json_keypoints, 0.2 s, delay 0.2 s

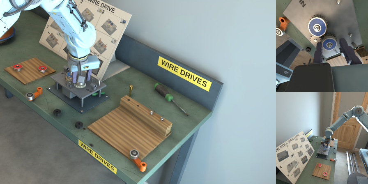R 610 50 83, 4 14 -99, 92 -38 -1, 43. Base. Camera -2 -619 707, 68 44 -59, 62 -77 14
{"arm": {"points": [604.5, 33.1, 201.8, 580.9, 62.0, 83.5, 638.9, 38.0, 82.7]}, "base": [0.0, 0.0, 0.000]}

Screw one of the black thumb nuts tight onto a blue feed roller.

{"arm": {"points": [566.3, 24.9, 228.9, 543.6, 37.1, 108.8, 596.3, 36.5, 110.3]}}
